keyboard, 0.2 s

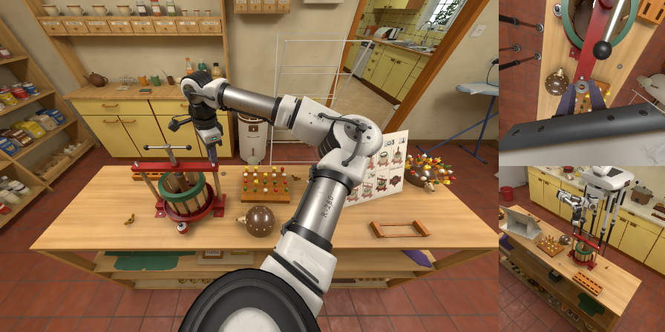R -126 369 428, 0 100 0, -50 0 86, 25. Base. Head 0 44. Camera 667, 0 69 72, 100 0 0

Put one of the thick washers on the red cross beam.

> a2 f7 x25
